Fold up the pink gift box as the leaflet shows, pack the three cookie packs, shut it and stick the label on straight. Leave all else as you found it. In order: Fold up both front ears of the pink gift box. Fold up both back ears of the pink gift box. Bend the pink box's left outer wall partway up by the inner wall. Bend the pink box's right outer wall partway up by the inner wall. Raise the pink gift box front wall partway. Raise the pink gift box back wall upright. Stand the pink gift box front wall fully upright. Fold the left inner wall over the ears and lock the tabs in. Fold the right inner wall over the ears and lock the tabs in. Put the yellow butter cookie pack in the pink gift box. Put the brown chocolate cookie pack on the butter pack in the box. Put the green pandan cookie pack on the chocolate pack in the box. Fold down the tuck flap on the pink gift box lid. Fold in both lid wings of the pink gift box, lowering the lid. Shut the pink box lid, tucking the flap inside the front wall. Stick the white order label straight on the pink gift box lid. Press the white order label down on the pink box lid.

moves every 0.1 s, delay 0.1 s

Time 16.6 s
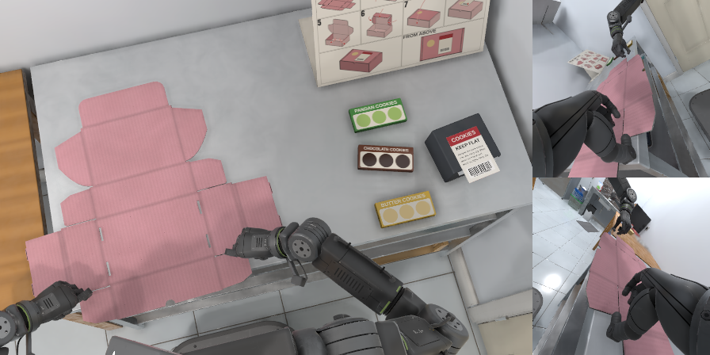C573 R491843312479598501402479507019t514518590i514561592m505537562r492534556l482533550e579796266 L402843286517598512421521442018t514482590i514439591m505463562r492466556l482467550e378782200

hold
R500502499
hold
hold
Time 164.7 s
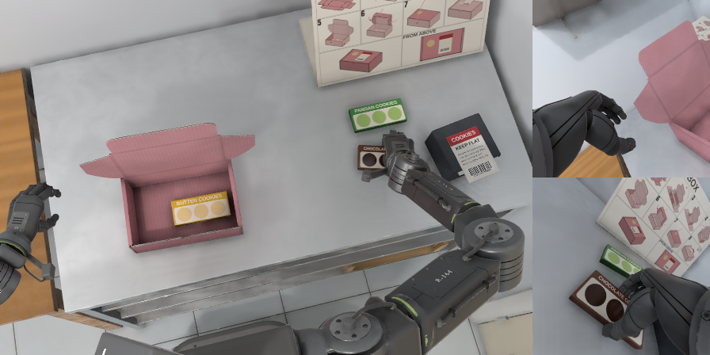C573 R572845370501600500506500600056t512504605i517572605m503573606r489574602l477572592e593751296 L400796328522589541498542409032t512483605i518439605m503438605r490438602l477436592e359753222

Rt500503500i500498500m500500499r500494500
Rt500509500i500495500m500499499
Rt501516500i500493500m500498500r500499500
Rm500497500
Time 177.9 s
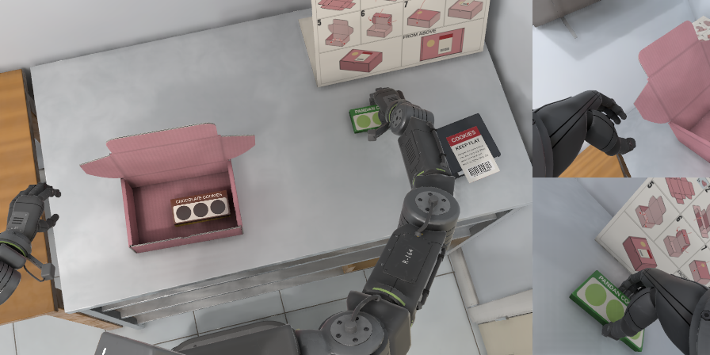C573 R569846396500600500477500597054t513505605i518571606m503571606r490571602l477567592e571762312 L400796328522589541498542409032t512483605i518439605m503438605r490438602l477436592e359753222

hold
hold
R500496499r500498500e498495502 L500497499
R500490499e498489502 L500491499e500490501
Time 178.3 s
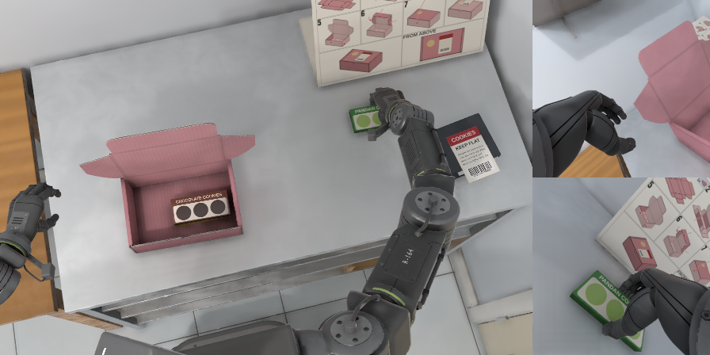C573 R569846396500600500477500597052t513505605i517570605m503570605r490570602l477567592e571762312 L400796328522589541498542409032t512483605i518439605m503438605r490438602l477436592e359753222

R500482499e499482502 L500483499e500483501
R500478498e499479501 L500479498e500479501
R500479498e499481500 L500480498e500481501
R499486498e498488501 Le500488501
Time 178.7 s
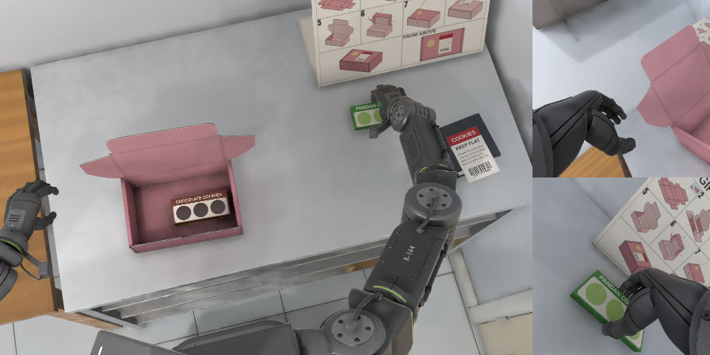C573 R569841397500600500477500597052t513505605i517570605m503570605r490570602l477567592e571756312 L400792329522589541498542409032t512483605i518439605m503438605r490438602l477436592e359748222

hold
Rt499513499
L500499499
hold
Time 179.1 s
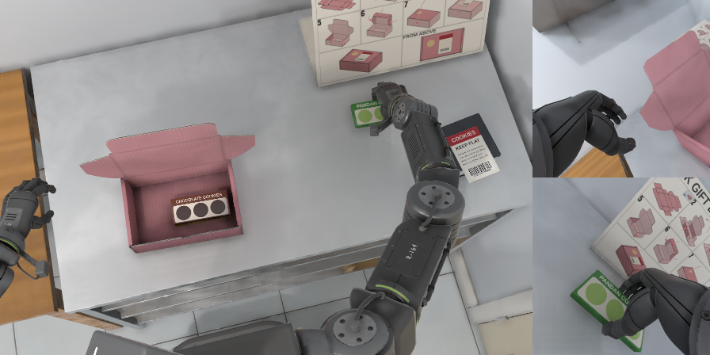C573 R569838396500600500477500597052t513505605i517570605m503570605r490570602l477567592e571753312 L400789328522589541498542409032t512483605i518439605m503438605r490438602l477436592e359745222

hold
R490487490500500499500
R479478479
R471472467500501500500
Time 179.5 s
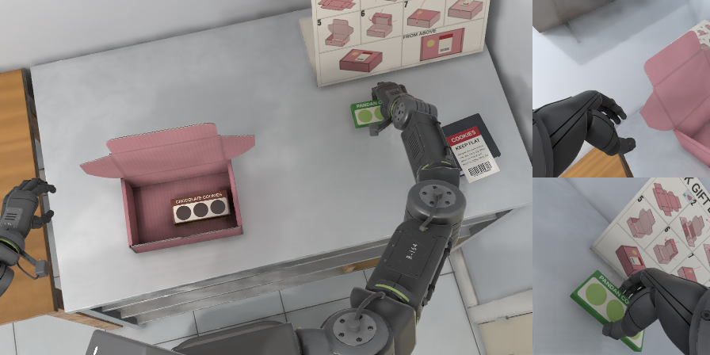C573 R568837396501600500477500597052t513505605i517570605m503570605r490570602l477567592e573752312 L400789328522589541498542409032t512483605i518439605m503438605r490438602l477436592e359745222

R468471460499501502500
R464471459
R460476460500501501500
R458482460
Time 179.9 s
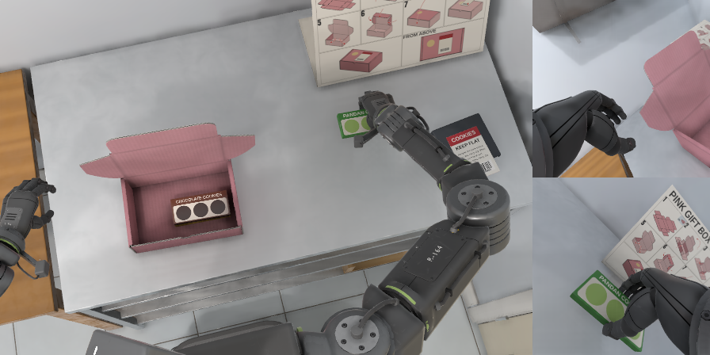C573 R558827385501600500478500598052t512505605i517570605m503570605r490570602l477567592e587738307 L400789328522589541498542409032t512483605i518439605m503438605r490438602l477436592e359745222

R457486460
R456488460500501501500
R456488460
R457488460500501500500
